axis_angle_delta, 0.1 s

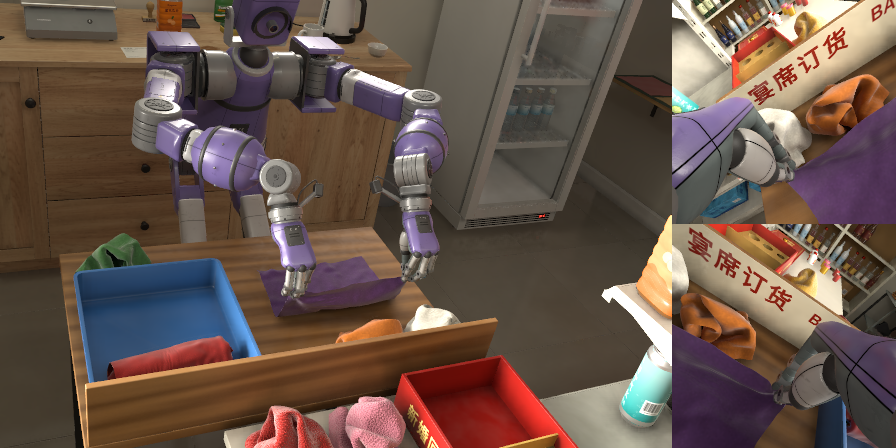R 701 -62 103, 0 5 -100, 100 0 0, 0, tips 13 42 125, 20 51 126, 4 51 126, -12 47 122. L 701 181 103, 0 -5 -100, -100 0 0, 0, tips 12 -41 125, 19 -48 125, 4 -47 125, -12 -47 122. Base. Camera 1686 -533 927, -75 40 -52, 38 91 16

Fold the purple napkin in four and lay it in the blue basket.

right position: -2.9 0.0 0.9; rotation: 0.00 -1.00 0.02 2.5; thumb: 0.3 1.9 -0.8; index: -0.1 -1.2 -0.5; middle: 0.1 -0.5 -0.2; ring: 0.0 0.1 0.0
left position: -2.9 0.0 0.9; rotation: -0.01 -1.00 -0.01 2.5; thumb: 0.5 -2.1 -0.7; index: 0.1 1.0 -0.4; middle: 0.1 0.3 -0.3; ring: 0.0 0.0 0.0
base: 0.0 0.0 0.0
